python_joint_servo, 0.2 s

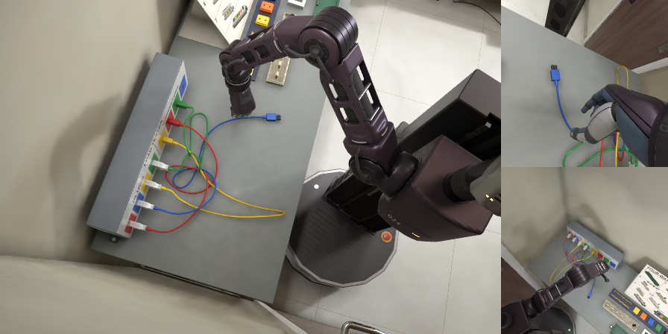R joints 11 140 -90 104 0 50 15, 86 -535 919, 3 -37 -93, 27 90 -35, 19, tips 13 17 105, 13 61 106, 5 37 62, -8 34 55, -18 33 50. Torso joints 590. Base. Camera 474 -284 1915, -26 -11 -96, -59 80 6
arm.servo_j([0.189, 2.436, -1.566, 1.819, 0.002, 0.866, 0.257])
arm.gripper.move(0.019)
arm.move_thumb(0.013, 0.017, 0.105)
arm.move_index(0.013, 0.061, 0.106)
arm.move_middle(0.005, 0.037, 0.062)
arm.move_ring(-0.008, 0.034, 0.055)
arm.move_little(-0.018, 0.033, 0.050)
torso.move(0.590)
base.move(0.000, 0.000, 0.000)

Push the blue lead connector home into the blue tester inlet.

arm.servo_j([0.088, 2.372, -1.562, 1.732, 0.065, 1.018, 0.419])
